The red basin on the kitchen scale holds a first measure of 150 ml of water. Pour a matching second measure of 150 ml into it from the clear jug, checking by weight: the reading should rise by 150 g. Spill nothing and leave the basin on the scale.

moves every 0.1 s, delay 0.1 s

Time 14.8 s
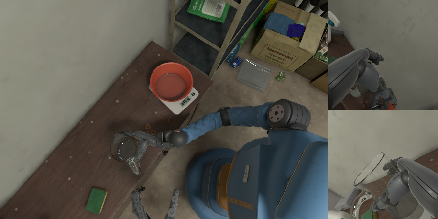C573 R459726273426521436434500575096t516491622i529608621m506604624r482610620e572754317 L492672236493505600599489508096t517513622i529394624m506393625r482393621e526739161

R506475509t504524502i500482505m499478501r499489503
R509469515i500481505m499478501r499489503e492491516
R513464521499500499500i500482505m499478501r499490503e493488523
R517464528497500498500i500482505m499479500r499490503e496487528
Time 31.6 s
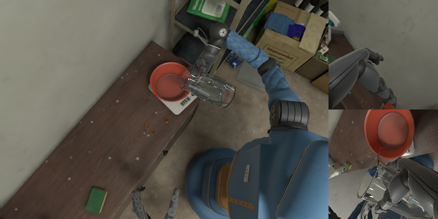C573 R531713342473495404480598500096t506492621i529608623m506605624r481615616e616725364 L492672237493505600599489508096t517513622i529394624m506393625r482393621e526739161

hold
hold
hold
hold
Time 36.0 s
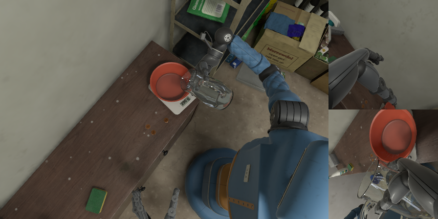C573 R533717341474499403465593509096t506491621i529608623m506605624r481615617e619731359 L492672237493505600599489508096t517513622i529394624m506393625r482393621e526739161

R500496500498501493500
R500496501498501492500
R500496501497501492500
R499496500497501492500
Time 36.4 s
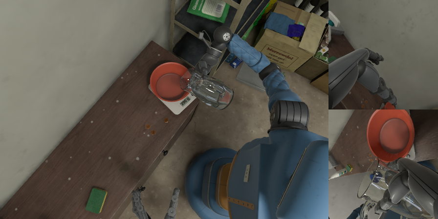C573 R532717342472499404471595507096t506491621i529608623m506605624r481615617e619730361 L492672237493505600599489508096t517513622i529394624m506393625r482393621e526739161

R499495500498501492500
R500494499498500492500
R500493499498500492500
R500493499498500492500
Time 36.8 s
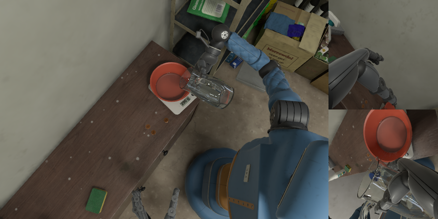C573 R531717342471498404478597505096t507491621i529608623m506605624r481614617e618727363 L492672237493505600599489508096t517513622i529394624m506393625r482393621e526739161

R500494499498500493500
R500494498498500494500
R501495498499500495500
hold
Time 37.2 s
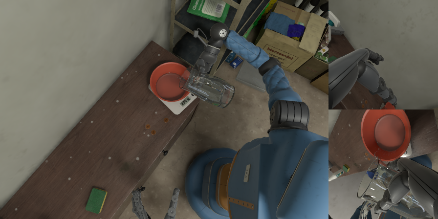C573 R531715343471498404484599503096t507491621i529608623m506605624r481614617e617725364 L492672237493505600599489508096t517513622i529394624m506393625r482393621e526739161

hold
hold
hold
hold
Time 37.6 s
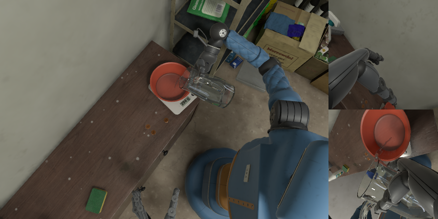C573 R531715343471498404484599503096t507491622i529608623m506605624r481614617e617725364 L492672237493505600599489508096t517513622i529394624m506393625r482393621e526739161

Rt509538504
hold
hold
hold
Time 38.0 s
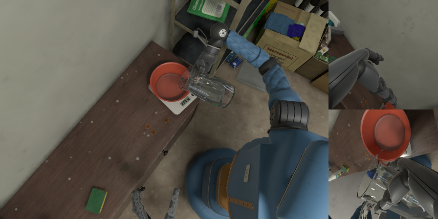C573 R531715343471498404484599503096t506491621i529608623m506605624r481614617e617725364 L492672237493505600599489508096t517513622i529394624m506393625r482393621e526739161

hold
R501495498499500496500
R501495498499500495500
R501495499498500495500
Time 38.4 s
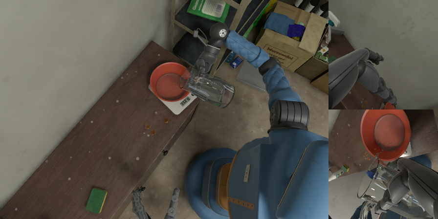C573 R531715342471498404484599503096t506491621i529608623m506605624r481614617e617724364 L492672237493505600599489508096t517513622i529394624m506393625r482393621e526739161

hold
R501496499499500496500
R501496498
hold
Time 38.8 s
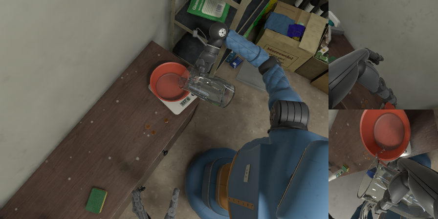C573 R531715343471498404486599502096t506491621i529608623m506605624r481614617e616724365 L492672237493505600599489508096t517513622i529394624m506393625r482393621e526739161

hold
hold
hold
hold
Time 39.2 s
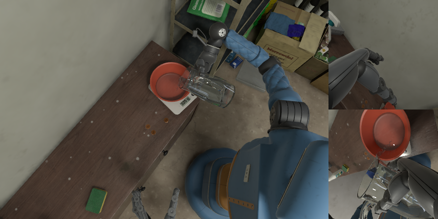C573 R531715342471498404486599502096t506491621i529608623m506605624r481614617e616724365 L492672237493505600599489508096t517513622i529394624m506393625r482393621e526739161

hold
hold
hold
hold
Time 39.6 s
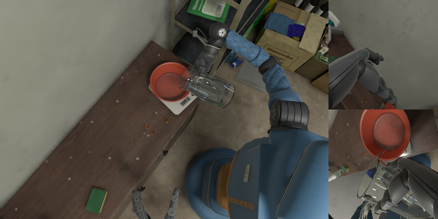C573 R531715343471498404486599502096t506491621i529608623m506605624r481614617e616724365 L492672237493505600599489508096t517513622i529394624m506393625r482393621e526739161

hold
hold
hold
hold
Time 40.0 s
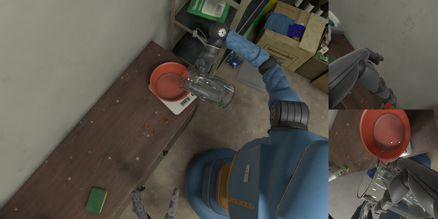C573 R531715343471498404486599502096t506491621i529608623m506605624r481614617e616724365 L492672237493505600599489508096t517513622i529394624m506393625r482393621e526739161

hold
Rm500476499r501487504
hold
hold
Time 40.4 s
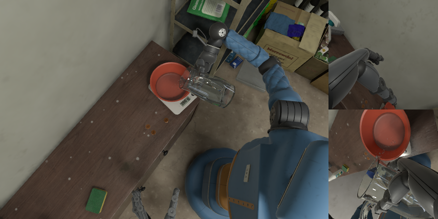C573 R531715343471498404486599502096t506491621i529608623m506605624r481614617e616724365 L492672237493505600599489508096t517513622i529394624m506393625r482393621e526739161

hold
hold
hold
hold
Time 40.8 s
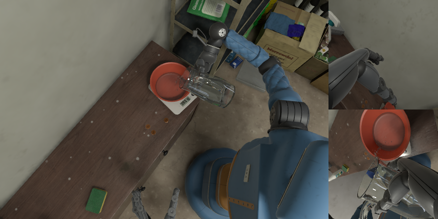C573 R531715343471498404486599502096t506491621i529608623m506605624r481614617e616724365 L492672237493505600599489508096t517513622i529394624m506393625r482393621e526739161

R501496499499500496500
hold
R501495498
hold
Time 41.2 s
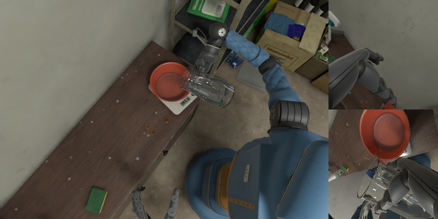C573 R531715343471498404486599502096t506491621i529608623m506605624r481614617e616724365 L492672237493505600599489508096t517513622i529394624m506393625r482393621e526739161

Rt510541504i498472506r500495502
hold
hold
hold
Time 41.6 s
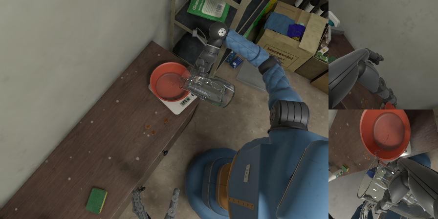C573 R531715343471498404486599502096t506491621i529608623m506605624r481615616e616723365 L492672237493505600599489508096t517513622i529394624m506393625r482393621e526739161

hold
hold
hold
hold
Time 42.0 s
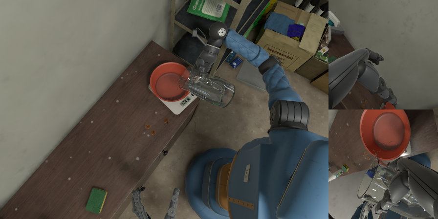C573 R531715343471498404486599502096t506491621i529608623m506605624r481615616e616723365 L492672237493505600599489508096t517513622i529394624m506393625r482393621e526739161

hold
hold
hold
hold
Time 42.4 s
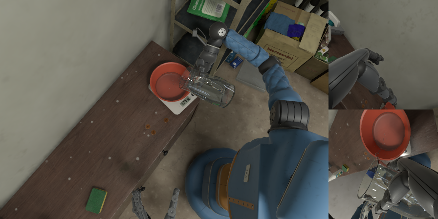C573 R531715343471498404486599502096t506491621i529608623m506605624r481615616e616723365 L492672237493505600599489508096t517513622i529394624m506393625r482393621e526739161

R502497498500500497500
R503498498500500499500
R503499498501500501500
R503500498501500503500
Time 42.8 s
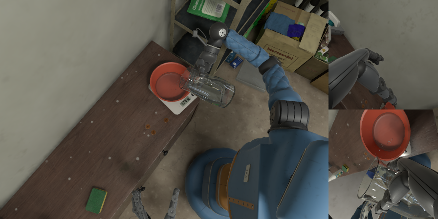C573 R531715342471498404485599503096t506491621i529608623m506605624r481615616e617724365 L492672237493505600599489508096t517513622i529394624m506393625r482393621e526739161

R504500497501499504500
R504500497502499504500
R503498496502499503500
R503497495501499502500
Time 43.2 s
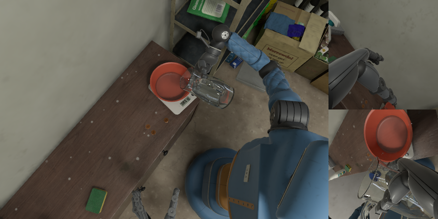C573 R532717342472499404475597506096t505491621i529608623m506605624r481615616e618728362 L492672237493505600599489508096t517513622i529394624m506393625r482393621e526739161

R503496497500499500500t513541504
R502496498
hold
hold
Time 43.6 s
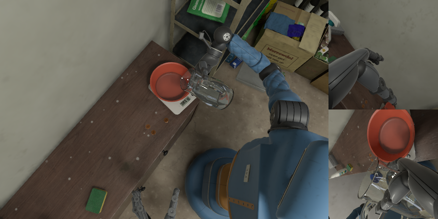C573 R533717341473499404469595507096t505491621i529608623m506605624r481615616e619730360 L492672237493505600599489508096t517513622i529394624m506393625r482393621e526739161

hold
R501496498500500497500
hold
hold
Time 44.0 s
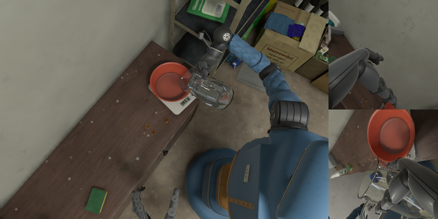C573 R532717341473499404469595508096t505491621i529608623m506605624r481615616e619730360 L492672237493505600599489508096t517513622i529394624m506393625r482393621e526739161

hold
hold
hold
hold
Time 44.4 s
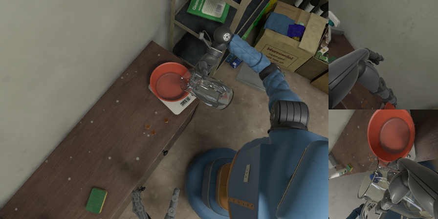C573 R532717341473499404469595508096t505491621i529608623m506605624r481615616e619730360 L492672237493505600599489508096t517513622i529394624m506393625r482393621e526739161

hold
hold
hold
R501496500499500495500
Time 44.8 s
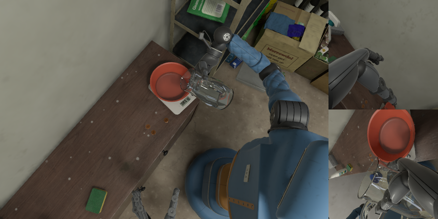C573 R532717341473499404469595508096t505491621i529608623m506605624r481615616e619730360 L492672237493505600599489508096t517513622i529394624m506393625r482393621e526739161

R501496500498501494500
R500496500498501493500
R499496500498501493500
R499495500498501493500
